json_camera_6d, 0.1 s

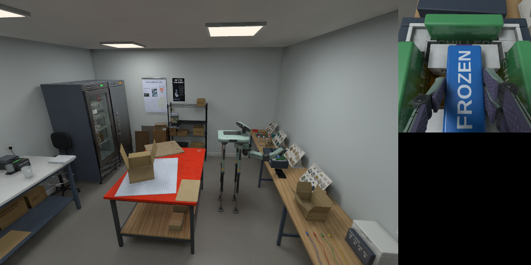R 1249 372 2877, 7 56 83, 99 3 -11, 49. Base. Camera 2255, 0 -94 -33
{"arm": {"position": [1.249, 0.372, 2.877], "rotation": [0.083, -0.828, 0.555, 0.994, 0.028, -0.108], "gripper": 0.049}, "base": [0.000, 0.000, 0.000]}

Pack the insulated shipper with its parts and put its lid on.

{"arm": {"position": [1.249, 0.373, 2.877], "rotation": [0.083, -0.823, 0.562, 0.994, 0.027, -0.108], "gripper": 0.060}, "base": [0.000, 0.000, 0.000]}
